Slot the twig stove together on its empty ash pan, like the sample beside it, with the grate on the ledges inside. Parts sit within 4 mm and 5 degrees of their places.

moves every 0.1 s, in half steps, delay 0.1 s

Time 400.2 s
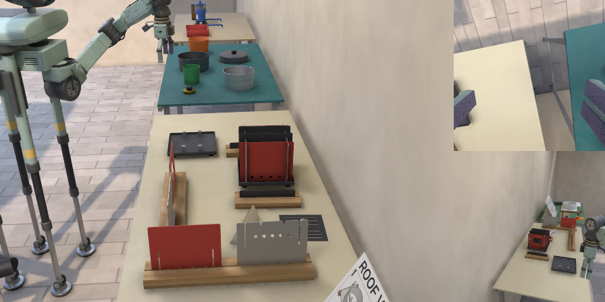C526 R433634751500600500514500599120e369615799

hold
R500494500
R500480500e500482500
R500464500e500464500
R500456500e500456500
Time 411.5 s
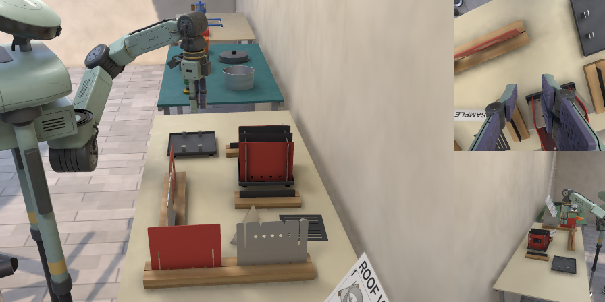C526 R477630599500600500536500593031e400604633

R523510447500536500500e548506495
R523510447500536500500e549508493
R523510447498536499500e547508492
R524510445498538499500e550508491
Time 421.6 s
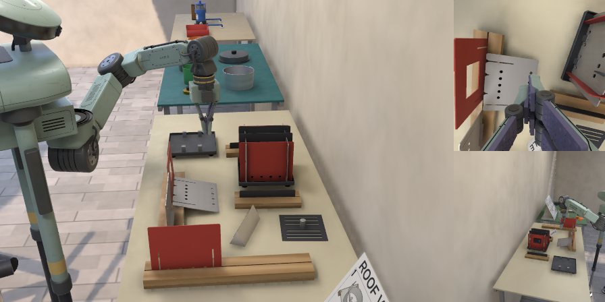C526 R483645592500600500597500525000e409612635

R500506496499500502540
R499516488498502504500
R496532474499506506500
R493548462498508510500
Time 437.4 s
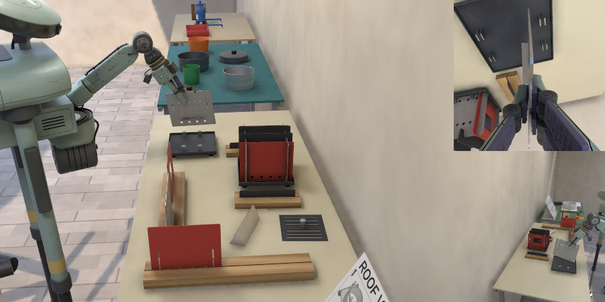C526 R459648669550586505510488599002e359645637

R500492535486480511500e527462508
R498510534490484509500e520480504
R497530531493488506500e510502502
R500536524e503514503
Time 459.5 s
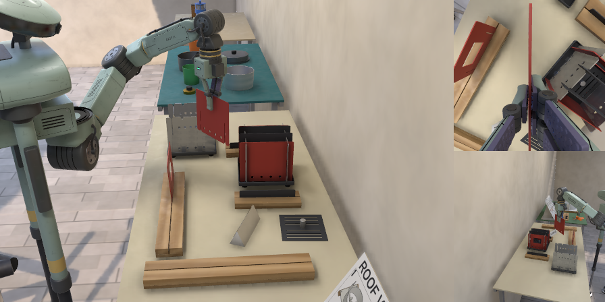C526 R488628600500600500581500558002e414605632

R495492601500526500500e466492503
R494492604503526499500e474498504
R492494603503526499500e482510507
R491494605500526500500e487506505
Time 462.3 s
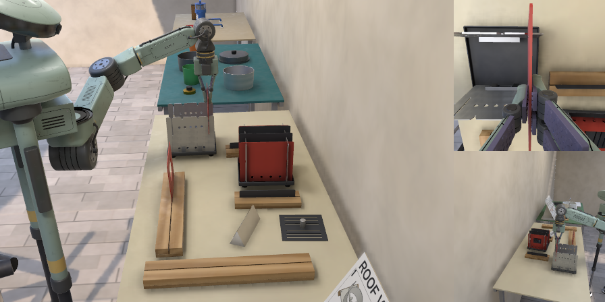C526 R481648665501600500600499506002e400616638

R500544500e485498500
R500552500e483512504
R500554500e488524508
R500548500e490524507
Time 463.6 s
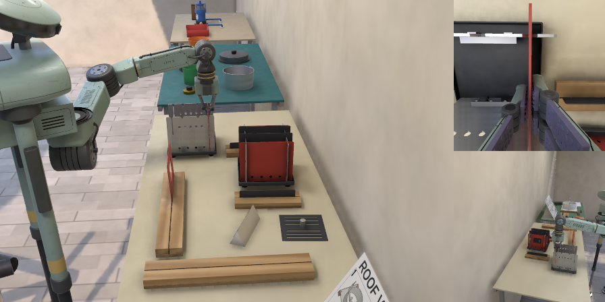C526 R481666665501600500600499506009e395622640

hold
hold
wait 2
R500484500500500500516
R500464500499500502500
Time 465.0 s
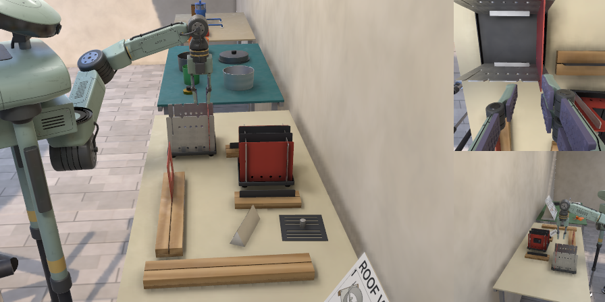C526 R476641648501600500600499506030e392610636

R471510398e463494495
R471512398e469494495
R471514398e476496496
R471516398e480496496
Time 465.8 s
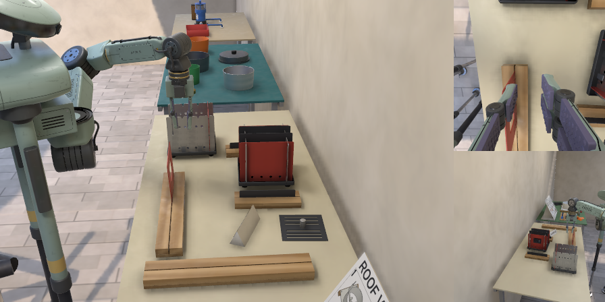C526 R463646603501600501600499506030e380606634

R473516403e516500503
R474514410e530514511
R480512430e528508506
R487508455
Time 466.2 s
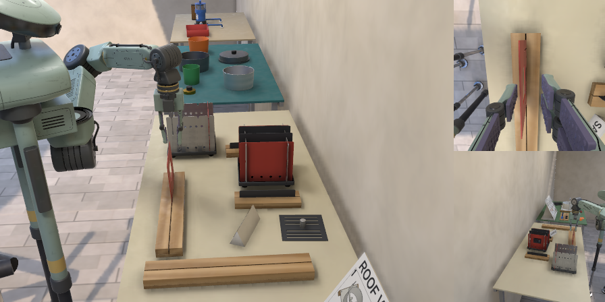C526 R457650583500600501600500506030e383605634

R493504475
hold
hold
hold
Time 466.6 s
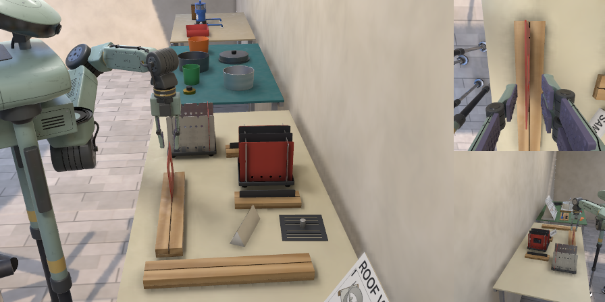C526 R456650579500600500600500506030e385604633

R500514500
R502534501499498502500
R502556501
R502568501500500500490e500520509
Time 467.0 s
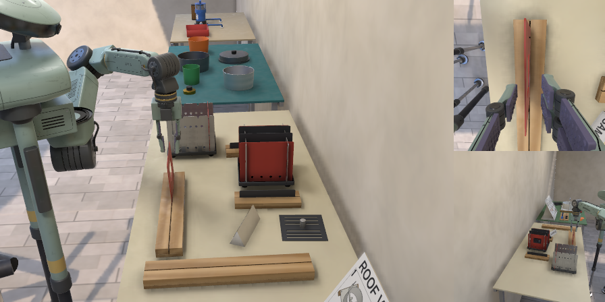C526 R456655579499600499600501507030e385606634

R500560500e499516506
R498540499e500512504
R500522500
hold
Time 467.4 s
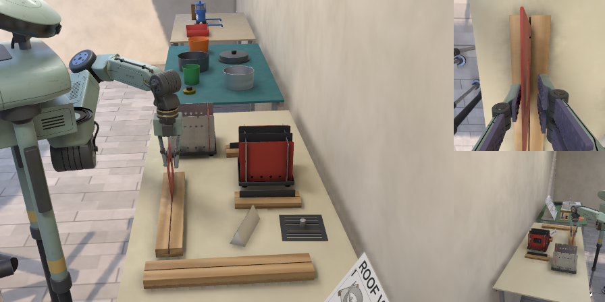C526 R456667579499600500600501507020e386610636

hold
R498498499500500500480
hold
R500500500
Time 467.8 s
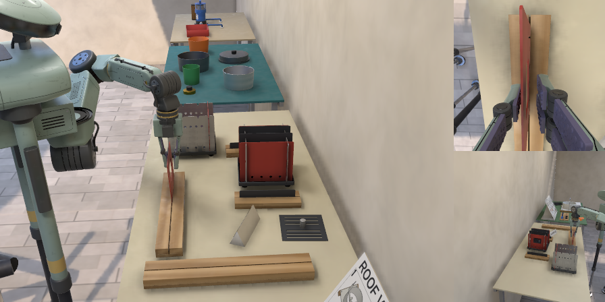C526 R456667579500600500600500507016e386610636

hold
hold
hold
hold
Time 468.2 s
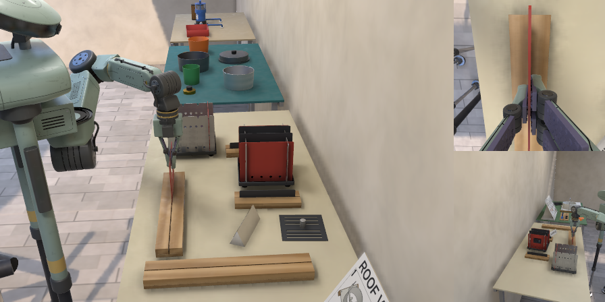C526 R456667579500600500600500507001e386610636

hold
R500484500
R500466500
R499436502501500498500e494476489
R499412506e491468485
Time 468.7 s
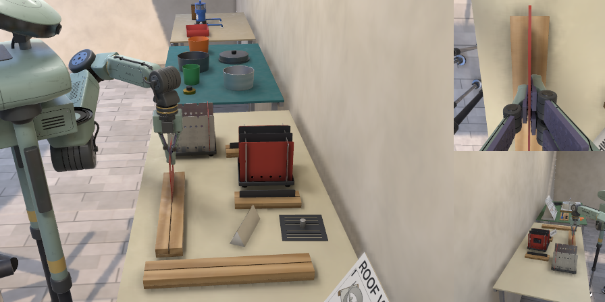C526 R456662579500600500600500507001e386609636

R499404523e486476487
R497410542e482488492
R493422565e476498496
R492436579e472506499
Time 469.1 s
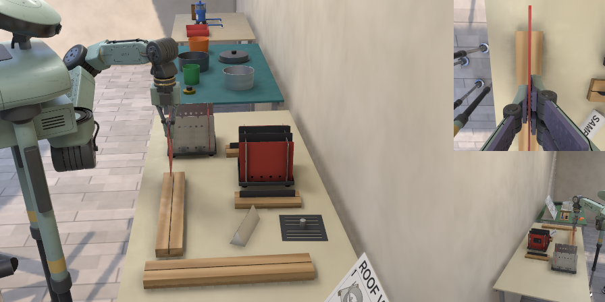C526 R455642586501600500600499507001e382605633

R491448590e473514501
R492458597e477516503
R492468597e470498493
R491472601e467486486
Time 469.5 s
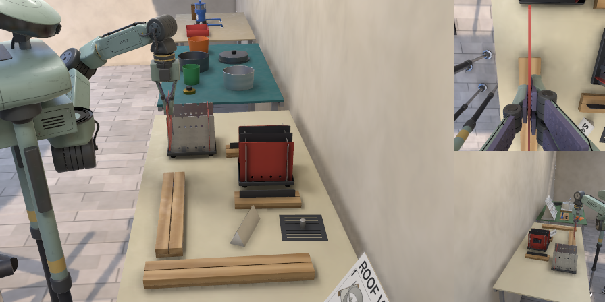C526 R454632603500600499600500507001e376607634

R491476601e478494490
R492480603e482490490
R491484605502500501500e484482486
R490484603e494490493
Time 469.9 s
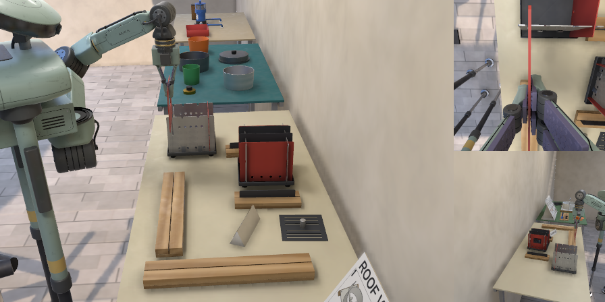C526 R452626628500600499600500507001e371605631

R491486605e505502502
R492492603e511504505
R491500601e514502504
R492506593e515502505
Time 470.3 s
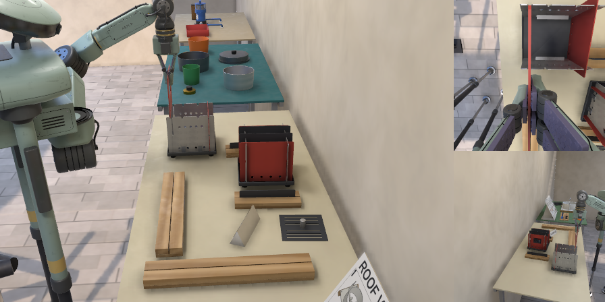C526 R449624651500600499600500507001e372605631

R495514566e508506506
R500520535e502510505
R502516516e498508504
hold
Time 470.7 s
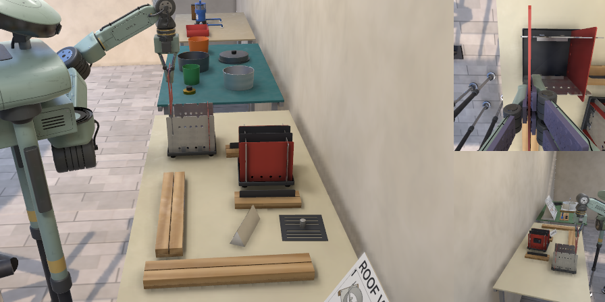C526 R448627663500600500600500507001e374606633

hold
hold
R500504500500502500500
R500512500
R500518500
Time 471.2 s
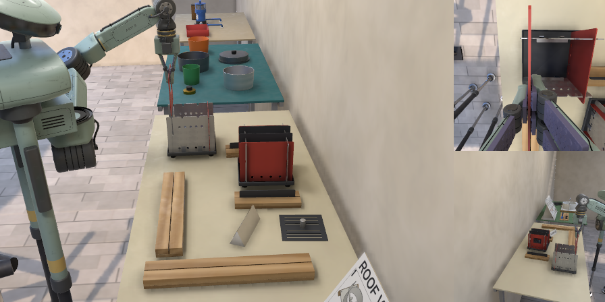C526 R449628663500600500600500506001e373607633

R501520498
R501530498
R500540500e487512501
R499552502e479500493
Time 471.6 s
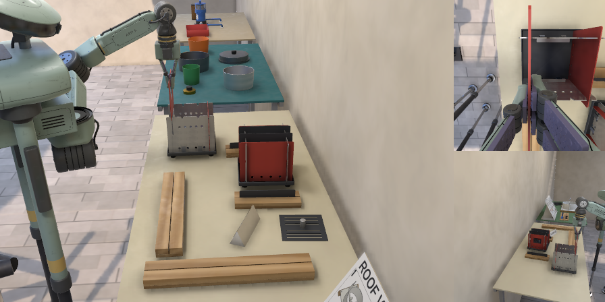C526 R449633663500600500600500506001e372610634

R500554500e479498493
R499548497
R498542499
R500538500
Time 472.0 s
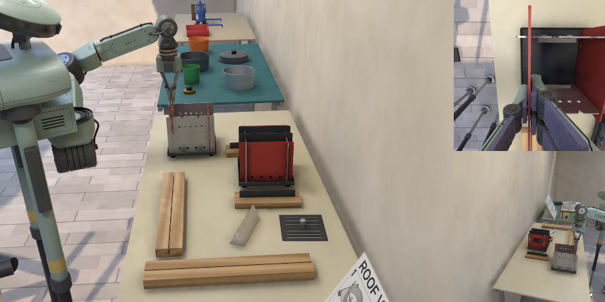C526 R449645663500600500600500506001e368611633

R500538500
R500544500e492516503
R500552500e489522504
R500552500e491526505
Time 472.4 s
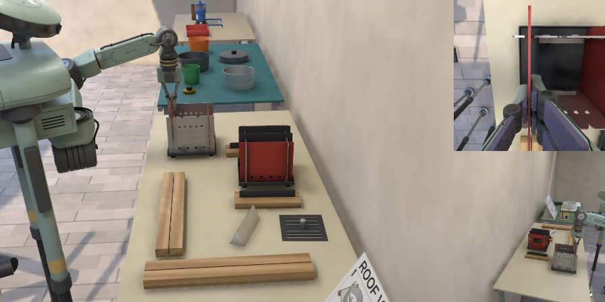C526 R449654663500600500600500506001e366616635

R500548500e491526505
R498532499e495514502
R498516499
hold
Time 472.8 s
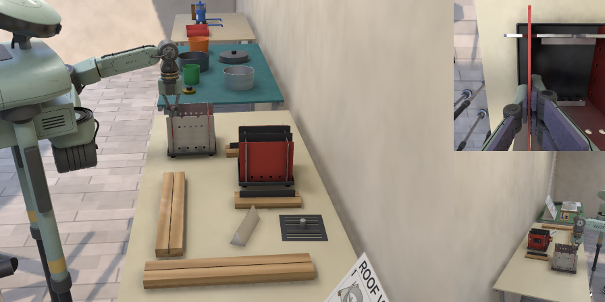C526 R449665663500600500600500506001e364621635

R500500500
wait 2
R500502500500500500510
R500502500500500500508
hold
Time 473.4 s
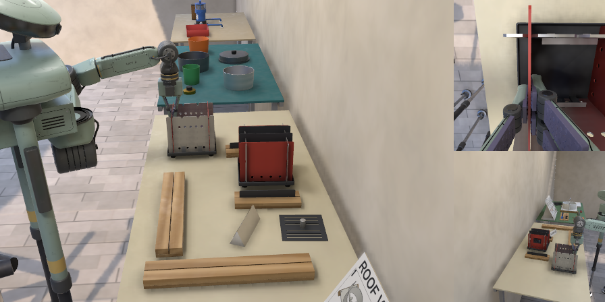C526 R449666663500600500600500506002e364621636

hold
hold
hold
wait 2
R500482500500500500516
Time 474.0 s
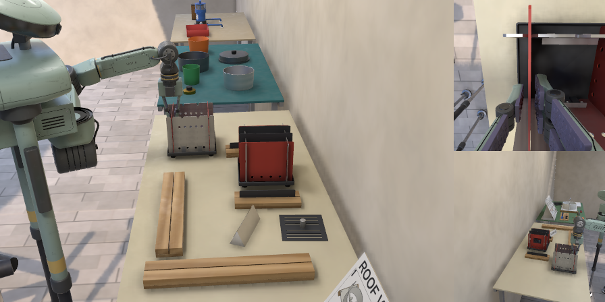C526 R449666663500600500600500506014e364622636

R500462500
R500434500e511466494
R502416495e515456491
R508422466500492500500e512454488
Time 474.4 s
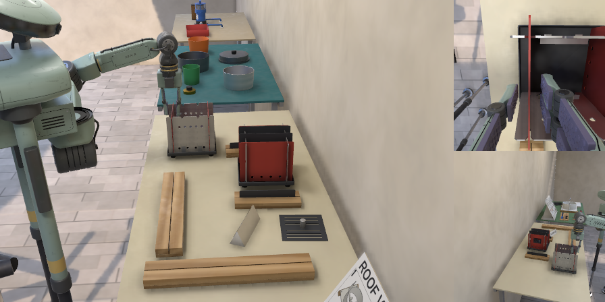C526 R449655663500600500600500506030e365618635

R515448437500484500500e506462487
R523474412500478500500e503468488
R530496402500474500500e507474490
R534508397499472502500e512476492
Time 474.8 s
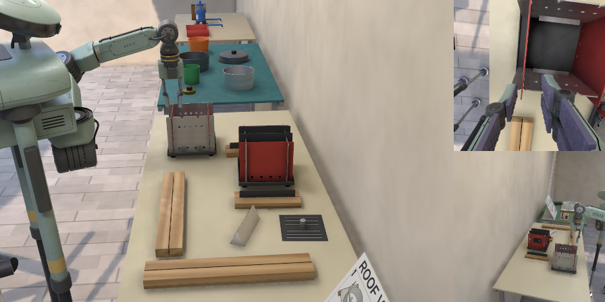C526 R453645648500600501598500519030e367609632

R535514400497472501500e518476495
R539516401498474499500e531490505
R541516402498474499500e542506514
R545518402498474499500e555514520
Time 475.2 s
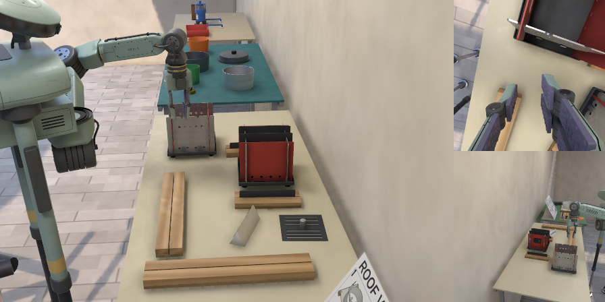C526 R460648626500600501592500538030e371605631

R548520405498474499500e564510517
R549520408498474499500e572512514
R551520409498474499500e580510511
R556520411500474500500e586498503
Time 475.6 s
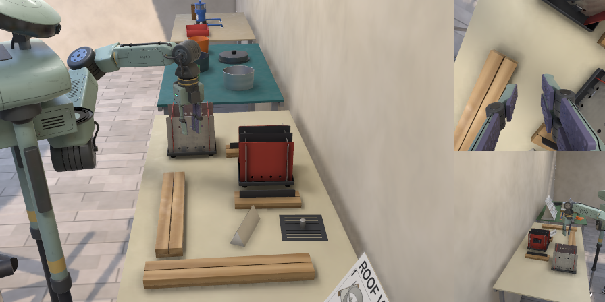C526 R471653605500600500583500556030e385607635

R560520413500472500500e596506500
R561522415498472499500e598512495
R564522419498474499500e602520490
R566522420499474497500e603512480
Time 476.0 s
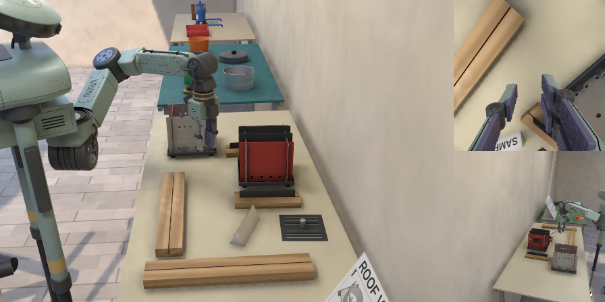C526 R484657586499600500570500572030e406608634

R569522421499474497500e596502470
R570522424501474498500e601518468
R574524425500474500500
R579526430498474499500
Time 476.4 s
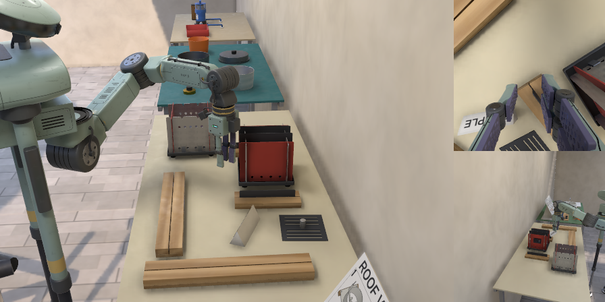C526 R497661571500600501557500582030e429610628

R579522434499474497500
R581522435499474497500e578502440
R582524438501474498500e574502436
R586526439501474498500e574510432
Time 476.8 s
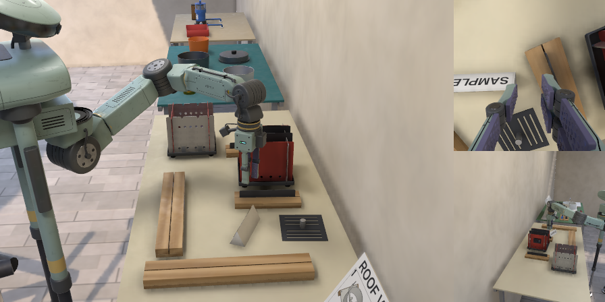C526 R516667554499600500537500593030e448612616

R588528443499474497500e571516428
R589528447499474497500e563520427
R590528450499474497500e560524422
R585530454501476498500e555526419
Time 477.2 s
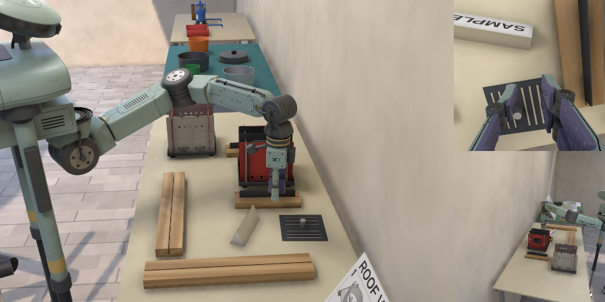C526 R535673541499600500518500598030e464616600

R580534461501478498500e547528422
R560530472500482496500
R537524486500490496500
R518512499501496498500
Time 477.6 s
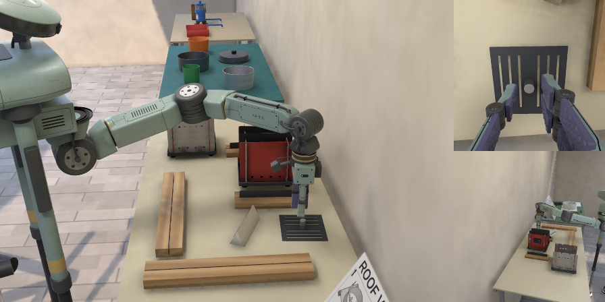C526 R550680532499600500503500600030e475622583

R505506502
hold
hold
R502506501
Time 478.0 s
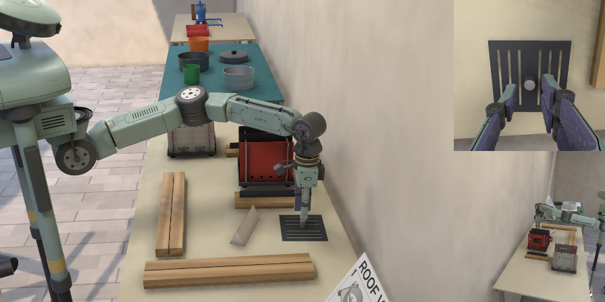C526 R551682532499600500502500600030e476623581

R502518501499500497500
R502534501
R501542503498500499494
R500536500
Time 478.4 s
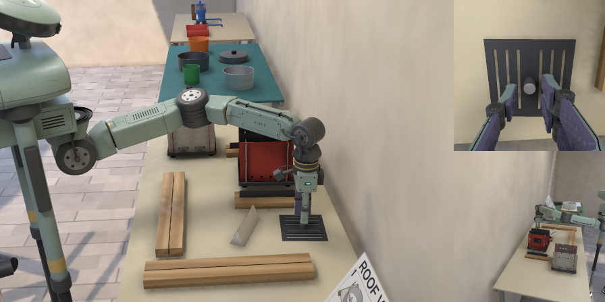C526 R552687532501600500502500600030e476625582

R500524500
R500510500
hold
hold
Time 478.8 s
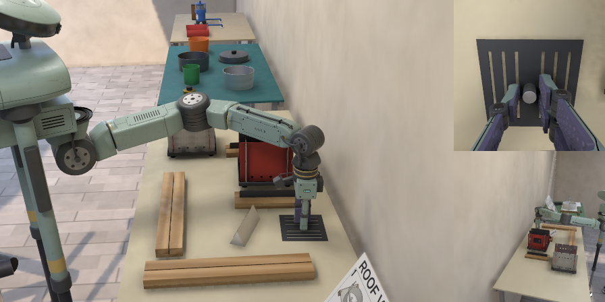C526 R552691532500600499502501600024e476628583

R500500500500500500476
hold
hold
hold
hold
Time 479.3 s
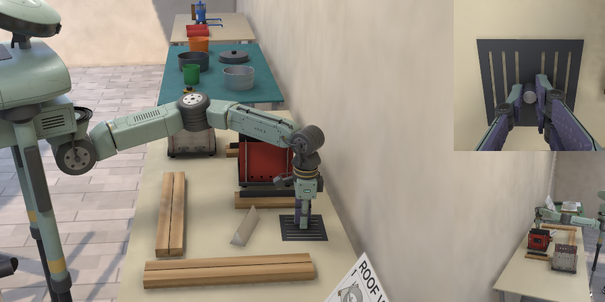C526 R552691532500600499502501600015e476628583

hold
hold
hold
R500484500502500501500e499484493
R500462500
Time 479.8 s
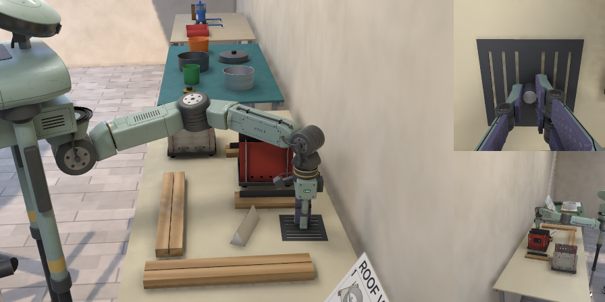C526 R552691533500600499502501600015e476628583

R500428500
R499404502
R494392508e489448491
R486394518e482446501
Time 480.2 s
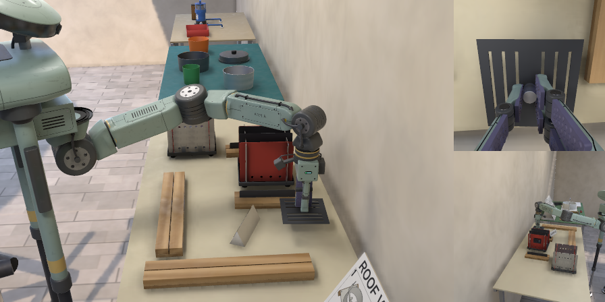C526 R552675533500600500502500600015e475622581

R474402539500498500500e474450524
R462418557e465456546
R453436571e456462561
R448448580e447468571
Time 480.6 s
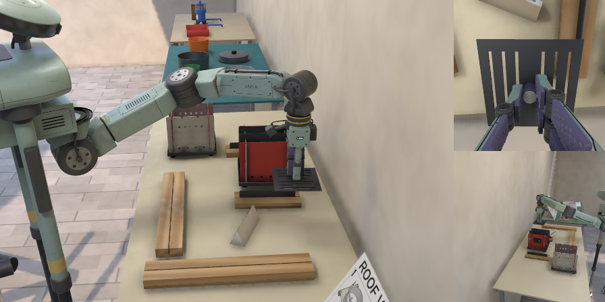C526 R545655543501600500502500600015e469611586

R443462586499498502500e444474574
R441470590e437478575
R440478592e434484571
R438482593502498501500e431490568
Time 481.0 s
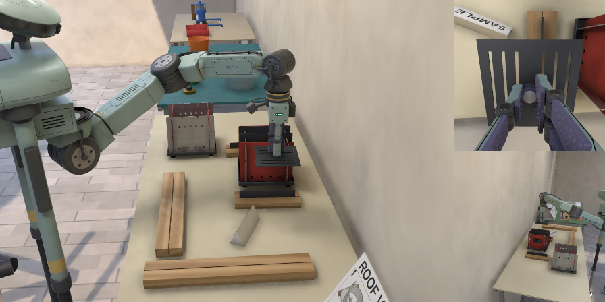C526 R533647561501600500501500600015e457605602

R438488593e429494563
R440492592499498502500e429496558
R439494594499498502500e426500555
R440498592e426502550
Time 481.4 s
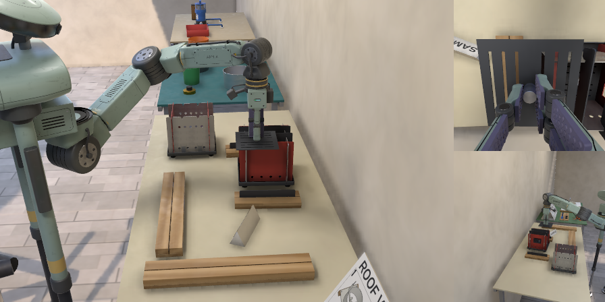C526 R520644581501600500499500600015e441603617

R438500591e425506546
R438500593499498502500e423508541
R438502591e426510535
R440502592502498501500e427510531
